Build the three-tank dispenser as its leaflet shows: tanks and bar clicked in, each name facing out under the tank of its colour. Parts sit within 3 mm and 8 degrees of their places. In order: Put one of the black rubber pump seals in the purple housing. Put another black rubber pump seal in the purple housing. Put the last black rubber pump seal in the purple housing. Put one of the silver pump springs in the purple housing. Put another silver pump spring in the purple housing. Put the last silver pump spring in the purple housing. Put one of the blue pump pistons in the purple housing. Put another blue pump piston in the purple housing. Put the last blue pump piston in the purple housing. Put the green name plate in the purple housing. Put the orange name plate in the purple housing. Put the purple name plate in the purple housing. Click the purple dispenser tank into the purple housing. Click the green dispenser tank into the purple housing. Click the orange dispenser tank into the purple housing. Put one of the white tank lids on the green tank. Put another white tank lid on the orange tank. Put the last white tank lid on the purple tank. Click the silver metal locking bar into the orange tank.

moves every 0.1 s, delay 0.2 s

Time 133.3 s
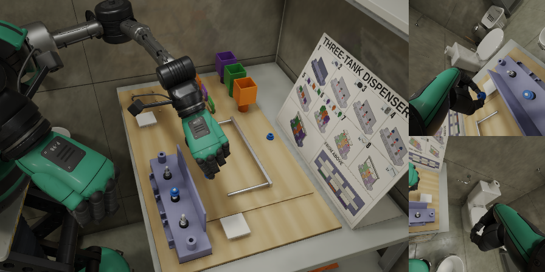C542 R463601325500600501595500469000t516537623i518549625m507544568r490541561l478540555e427588255 L500644378523597508469499595004t515467624i516441626m506456565r490458558l478459553e444602472

L475517475t501494499i501505499e507504489
L484527484t501495499m500500501r500501501l500501501e506510491
L491531491m500500502r500501502
L497528497l501501502
L499520499
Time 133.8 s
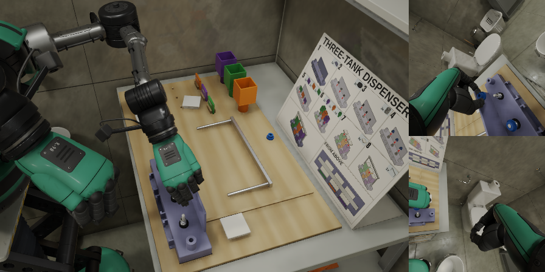C542 R463601325500600501595500469000t516537623i518549625m507544568r490541561l478540555e428588255 L488651365523597508469500595004t515467625i516441626m506456566r490458558l478459553e447601466

L500510500
hold
hold
hold
L500502500499500500500
Rt500503500 L500504501497500500500
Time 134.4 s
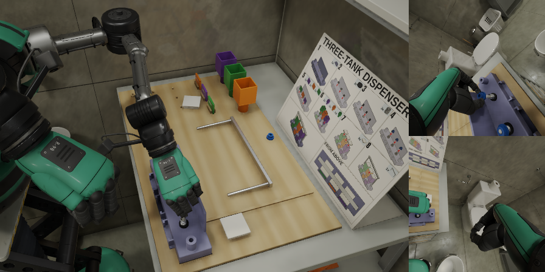C542 R463601325500600501595500469000t516537623i518549625m507544568r490541561l478540555e428588255 L488658364523597508469500595004t515467625i516441626m506456567r490459560l479460555e448605465

L500505501497500501500
L500505501498500501500
Rt500503499 L500505500
Rt500503499 L500505500499500500500
L500505500
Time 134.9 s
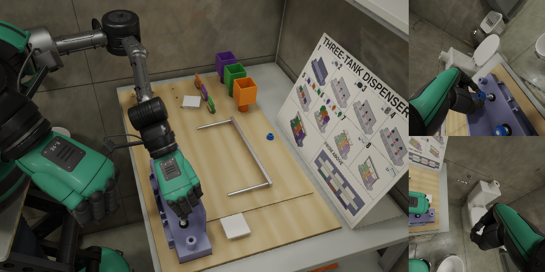C542 R463601325500600501595500469000t516537623i518549625m507544568r490541561l478540555e428588255 L488660365522597504469503595004t515467625i516441626m506456567r490459560l479460555e447607466

L500505500
Ri499500500 L500506500
L500506500
L500506500
L500505500
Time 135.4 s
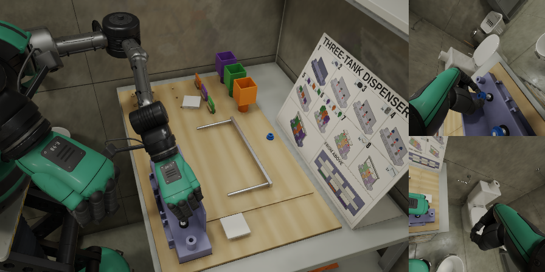C542 R463601325500600501595500469000t516538623i517550625m507544568r490541561l478540555e428588255 L488663364522597504469504595004t515467625i516441626m506456567r490459560l479460555e447609467

Rt500503499
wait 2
Lt501497499i500502499
Ri500498499 Lt501500500i500501500
Lt500501500i500499500
Rt500503500 Lt500502500i500498500
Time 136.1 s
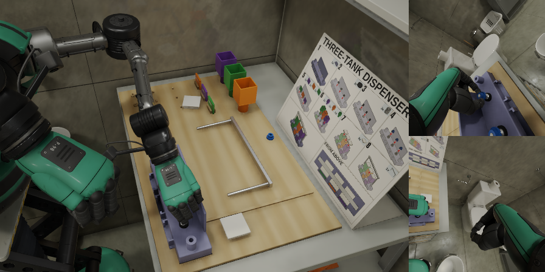C542 R463601325500600501595500469000t516538623i517551625m507544568r490541561l478540555e428588255 L488664364522597504469504595004t515468624i516441626m506456567r490459560l479460555e447610467

Lt500503500i500497500
Lt500503500
Lt500507500i499491500m500500502r500500502l500500502
Lt500504500i499492499
Lt500502500i499495499m500500502l500500503
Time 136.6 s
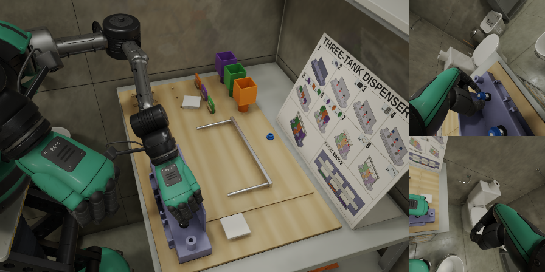C542 R463601325500600501595500469000t515537624i517549625m507544568r490541561l478540555e428588255 L488664364522597504469504595009t515471625i516438626m506456567r490459560l479460555e447610467

Rt500503498i500501500 Li499500500m500500502r500500502
L500496500i500501500m500500502r500500502
L500491500m500500502r500500502l500500502
Rt500503499 L500481501i500501500m500500502r500500502
L501469502m500500502l500501501e499482502
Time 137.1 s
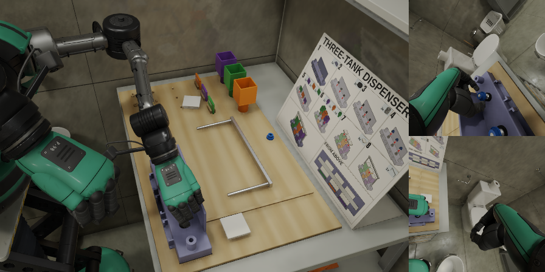C542 R463601325500600501595500469000t515537623i517549625m507544568r490541561l478540555e428588255 L488663364522597504469504595015t515474625i515432626m506456571r490459563l479460558e447610467

L506461509500499500500m500500502r500501501
L515459519501499500500m500500502r500501501
L524470531501498500500
L531486540501498500500
L535502545501497501500
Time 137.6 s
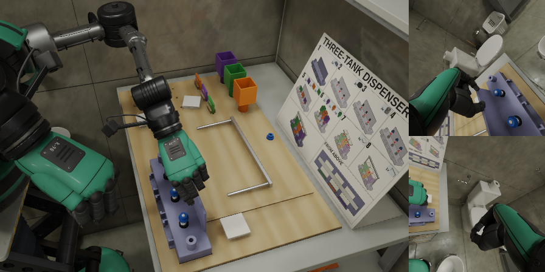C542 R463601325500600501595500469000t515537623i517549625m507544568r490541561l478540555e427588255 L492647369523597504468503595015t515474625i515432626m506456573r490460565l478461559e445602469

L536510546501497501500
L535512545
Rt500503499 L534513545501498500500e492506510
L534513545501497500500
L535513545501497500500
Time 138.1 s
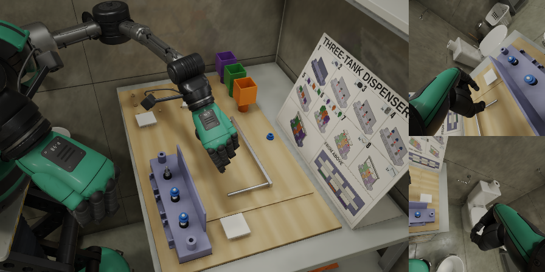C542 R463601325500600501595500469000t515537623i517549625m507544568r490541561l478540555e427588255 L509649391522597506464502593015t515474625i515432626m506456574r490460566l478461559e440605477

L535513545501497500500
L535513545501497500500
L534513545501497501500
L534513544
L535513544501498500500
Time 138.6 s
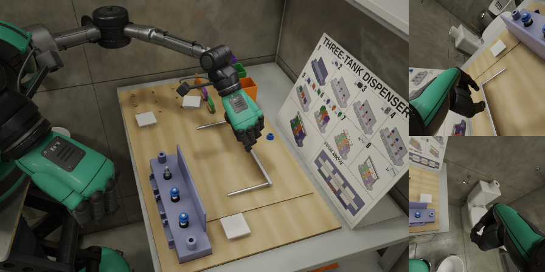C542 R463601325500600501595500469000t515537623i517549625m507544568r490541561l478540555e428588255 L526656414521597508459501591015t515474625i515432626m506456574r490460566l478461559e438609478

L534514545501497500500e511504485
Ri500502500 L534514544501497500500
L532516542501497500500
L525520533
Rt500502499 L515524520
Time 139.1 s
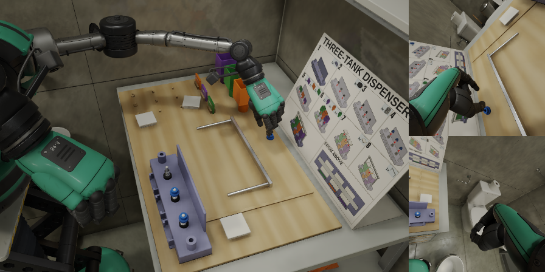C542 R463601325500600501595500469000t515537623i517549625m507544568r490541561l478540555e428588255 L544662436520598510456500590015t515474625i515432626m506456574r490460566l478461559e444612471

L507520509
hold
L500502501
hold
hold
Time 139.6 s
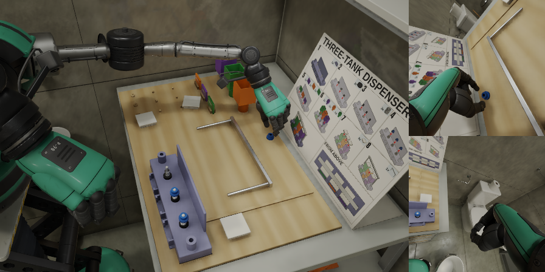C542 R463601325500600501595500469000t515537623i517549625m507544568r490541561l478540555e428588255 L549671444520597510455500589015t515474625i515432626m506456574r490460566l478461559e449616461

L500502499500499499500
L501505499500498499500
Rt500503499 L500508500
L500508500
L500509500
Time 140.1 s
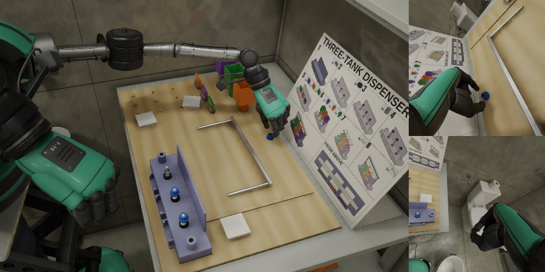C542 R463601325500600501595500469000t515537623i517549625m507544568r490541561l478540555e428588255 L549672444521597511453500588015t515474625i515432626m506456574r490460566l478461559e448617462

L500508500500500499500
L500505500
Ri500501500
hold
hold
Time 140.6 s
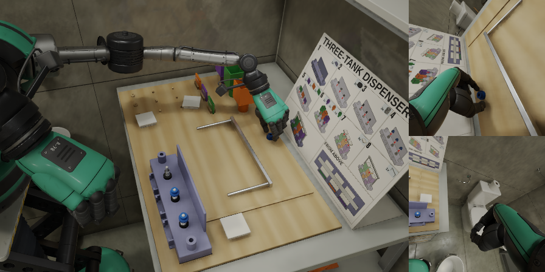C542 R463601325500600501595500469000t515537623i517549625m507544568r490541561l478540555e428588255 L550676444521597511453500588015t515474625i515432626m506456574r490460566l478461559e448619462

Lt500494500i500506500
hold
Li500507500
Lt500495500i501507500
Lt500495500i501507500
Ri500502500 Lt500499499i500503499
Lt501495498i501507497m500500499r500500499
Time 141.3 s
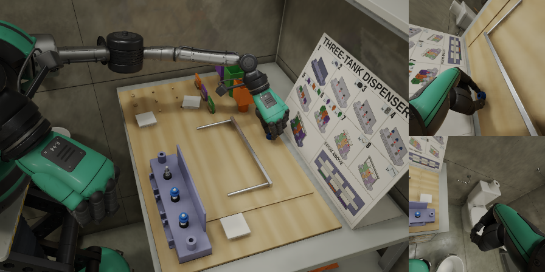C542 R463601325500600501595500469000t515537623i517548625m507544568r490541561l478540555e428588255 L550676444521597511453500588006t515468625i515439626m506456574r490460566l478461559e448619462

Lt501492497i502509496m500500497r500500497l501500497
L500498500i501507498
L500494500t501491498m500500497r500500497
L497485498t501493499i501505499m500500497r500500497l501500498
L493476496t501496499i501505499m500500497l500499498
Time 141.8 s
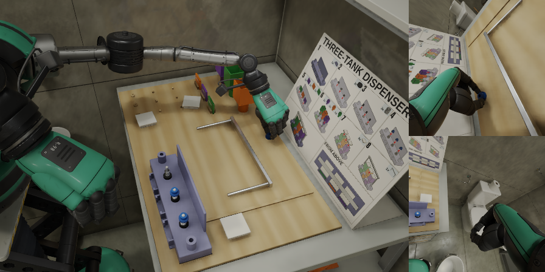C542 R463601325500600501595500469000t515537623i518548625m507544568r490541561l478540555e428588255 L550676444521597511453500588004t515468624i516442625m506456572r490460563l479461557e448618462

L484471491m500500497r500499498e486486528
L471473483500501500500t500496499
L460476476t500495499
L455480474500502500500
L455480473
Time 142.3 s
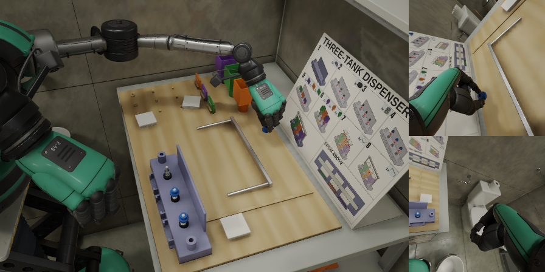C542 R463601325500600501595500469000t515537623i518548625m507544568r490541561l478540555e427588255 L544665440521597511453500589004t515468624i516441626m506456568r490459560l479460555e443614472

L455481473t501493498e477488524
L455481473500501501500i500506498e479487520
L455481474500502501500t502491498i501508498m500500499r499499499l500499499e481488516
L455481473499502500500m500500498r499499498e483491513
L455481473l500499498e483491512
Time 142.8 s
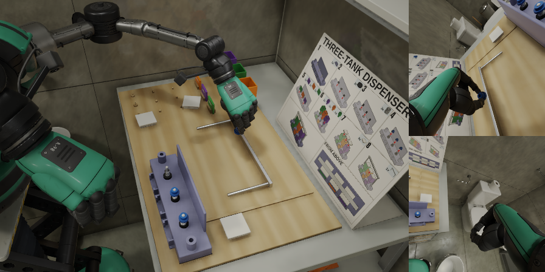C542 R463602325500600501595500469000t515537623i518548625m507544568r490541561l478540555e428588255 L521656427522597511455500589004t515467624i516441626m506456567r490459560l479460554e430608486

L455482473500501501500t500492498i501509497m500500498
L455480473500502501500r500499499
L456483473
L456485474
L459493476500501500500
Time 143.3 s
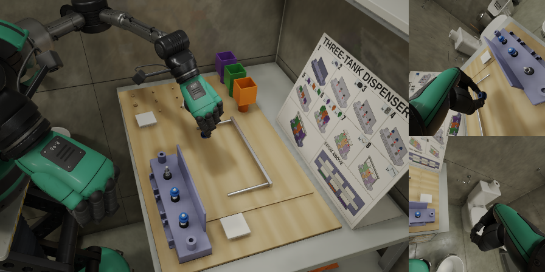C542 R463601325500600501595500469000t515537623i518548625m507544568r490541561l478540555e427588255 L498646413522597510458500591003t515467625i516442626m507456565r490458558l478459552e422604492

L462505478500502500500e497497501
L470518482
L481528488
L490531494t501494498i501505498
L496528498t501495499m500500502r500501501l501501501
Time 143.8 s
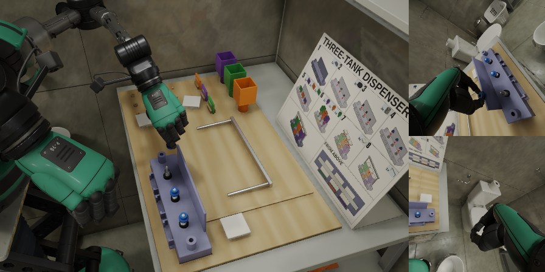C542 R463601325500600501595500469000t515537623i518548625m507544568r490541561l478540555e427588255 L479646402523597510460500592003t515467625i516442626m507456565r490457558l478459552e420603493

L499519500r500501502l501501502
L500509500m500501502
hold
hold
L500500500
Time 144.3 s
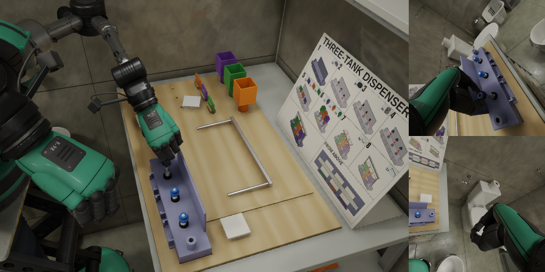C542 R463601325500600501595500469000t515537623i518548625m507544568r490541561l478540555e427588255 L476657400522597510460500592004t515468625i516441626m507456567r490458560l479460554e420607493

L501502499
L501504499
L501505498
L501505499
L500505499
L500505500
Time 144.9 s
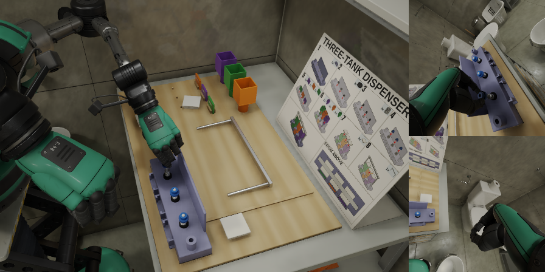C542 R463601325500600501595500469000t515537623i518548625m507544568r490541561l478540555e427588255 L476659400522597510460500592004t516468625i516441626m507456567r490458560l479460554e420608493

L500505500
L500506500
L500506500
L500506500
L500505500
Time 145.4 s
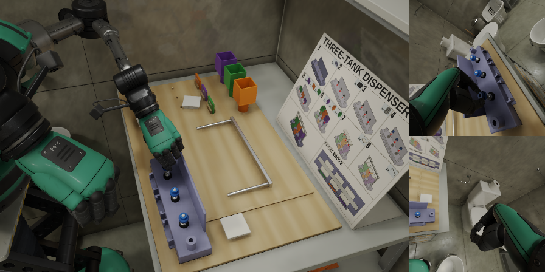C542 R463601325500600501595500469000t515537623i518549625m507544568r490541561l478540555e427588255 L477661400522597510460500592004t515468625i516441625m507456567r490458560l479460554e420609493

L500505500
L500503500
hold
L500500500
hold
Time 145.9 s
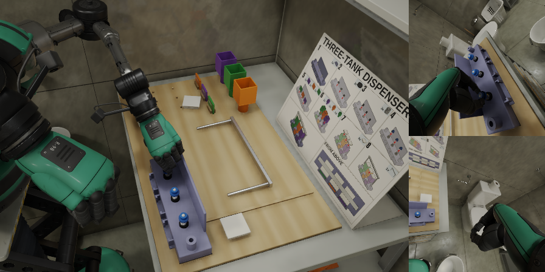C542 R463601325500600501595500469000t515537623i518549625m507544568r490541561l478540555e427588255 L477664400522597510460500592003t515467625i516441625m507457567r490458560l479460554e420610493

Lt500493498i500504499m500500501r500500501
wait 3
Lt500496499i500503499
Lt500499500i500501500
Lt500501500i500499500
Lt500501500i500498500
Lt500502500i500498500
Lt500502500i499497500
Lt500506500i499493500m500500501r500500501l500500501
Lt500505500m500500502r500500502l500501502
Lt500503500l500502503
Lm500500502r500500502
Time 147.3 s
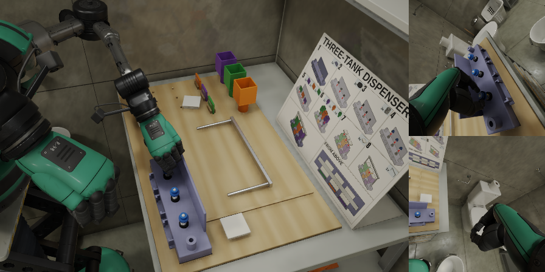C542 R463601325500600501595500469000t515537623i518549625m507544568r490541561l478540555e427588255 L477664400522597510460500592011t515472625i515436626m507456569r490458561l479460555e420610493

Lm500500502r500500502l500500502
Lr500500502
Ri500501500 L499498500m499500502l501500501
L499493500m499500502r500501501l501500501
L500485500m500500502r500501501
L501473501500499500500m500500502
L502464504500495500500r500501501
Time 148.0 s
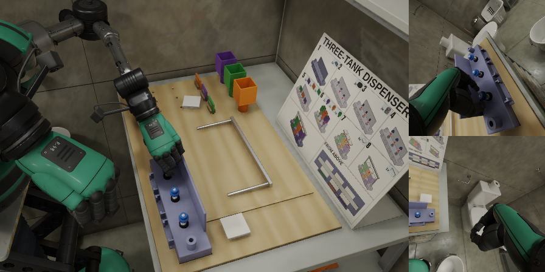C542 R463601325500600501595500469000t515537623i518548625m507544568r490541561l478540555e427588255 L476663400522597510460500592014t515474625i515432626m506457572r490459565l479461559e420610493

L504458511500487500500
L507461519500478500500
L510474525500471500500
L512489528500467500500e497491501
L513499529500466500500
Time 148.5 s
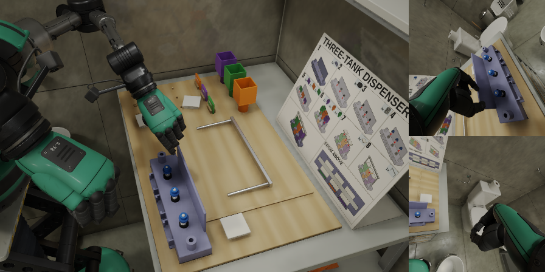C542 R463601325500600501595500469000t515537623i518548625m507544568r490541561l478540555e427588255 L478646404520597513446500584014t515474625i515432626m506457574r490460566l479461559e419604494

L513504529500466500500
L512507529500466500500
L512507529501466500500
L513507529501467500500
L513507529501467500500e512498492
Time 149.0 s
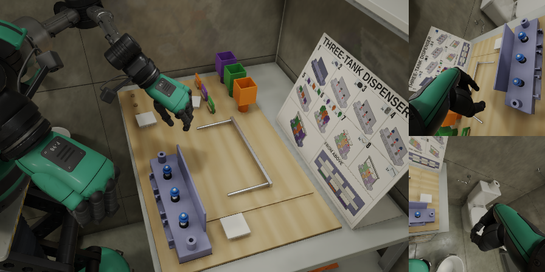C542 R463601325500600501595500469000t515537623i518548625m507544568r490541561l478540555e427588255 L484645418509597522409499541014t515474625i515432626m506457574r490460566l479461559e418602494

L513508530501466500500
L513507529501466500500
L513508529500467501500
L513507530500467500500
L512507531501466500500e512501492
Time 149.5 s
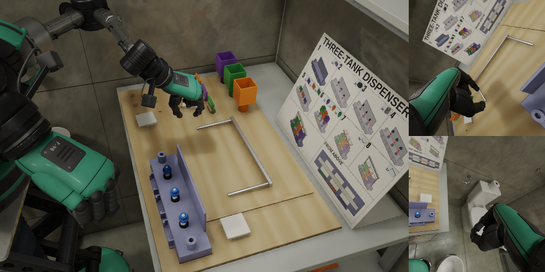C542 R463601325500600501595500469000t515537623i518548625m507544568r490541561l478540555e427588255 L490648433495597524401499484014t515474625i515432626m506457574r490460566l479461559e423603491

L512507530501466500500e513500490
L513507530501467500500
L512507530501467500500
L511508530501467501500e513494489
L512507530500467500500e513483488
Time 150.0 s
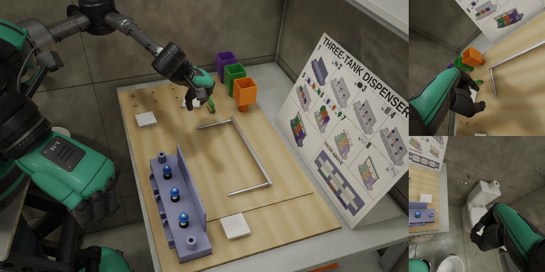C542 R463601325500600501595500469000t515537623i518548625m507544568r490541561l478540555e427588255 L496651448482597518426499433014t515474625i515432626m506457574r490460566l479461559e429604487

L513506531500467500500e513479487
Ri500502500 L512506530501467500500e514481484
L511506530501467500500e515483482
L511506530501467500500e516488480
L511509531500468500500e516499481
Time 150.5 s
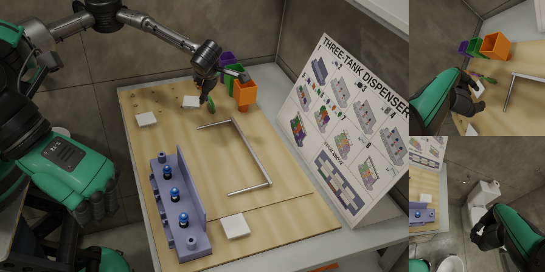C542 R463601325500600501595500469000t515537623i518548625m507544568r490541561l478540555e427588255 L501656463474596505475499403014t515474625i515432626m506457574r490460566l479461559e436598481

L510511528500470500500e515509482
L506518520501479500500e512514486
L503521511501489500500
L501515504501496500500
hold
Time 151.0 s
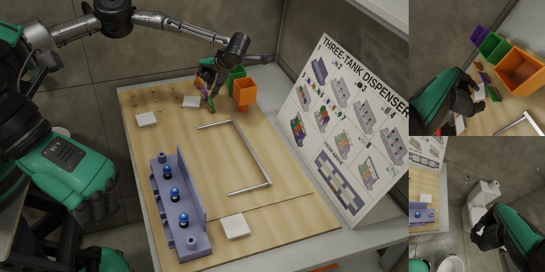C542 R463601325500600501595500469000t515537623i518548625m507544568r490541561l478540555e427588255 L506661476474596492526499404014t515474625i515432626m506457574r490460566l479461559e443598472

L500500500500500499500
hold
Lt500499500i500501500
Lt500505500i500495500
Lt500510500i500490500
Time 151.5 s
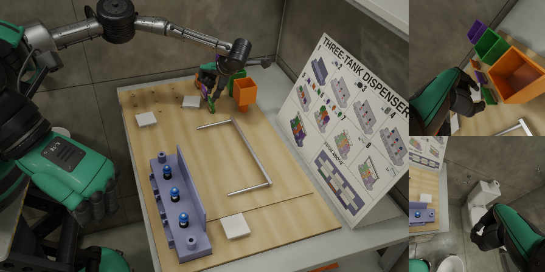C542 R463601325500600501595500469000t515537623i518548625m507544568r490541561l478540555e427588255 L507665477475597492530500405014t515474625i515432626m506457574r490460566l479461559e444600471

Lt500515500i500486500
hold
hold
hold
hold
